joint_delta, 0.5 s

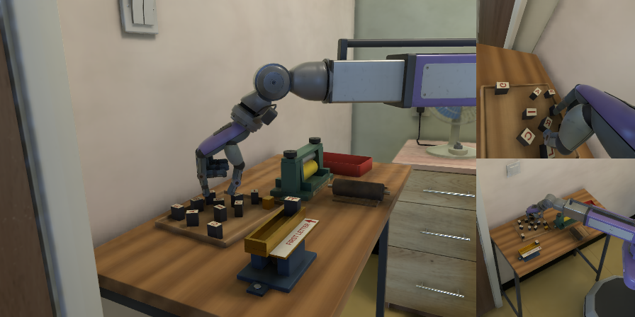R joints 18 92 111 0 -55 0, 721 -206 52, 0 0 -100, 95 -31 0, 16, tips 15 23 122, 15 72 123, 6 36 87, -8 31 78, -18 32 70. Torso joints 532. Base. Camera 915 475 285, -32 -92 -24, -94 34 -4

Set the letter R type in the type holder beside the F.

R499482501500518501491t501507499i501492500m500499499r500500499l500500501 B500500500
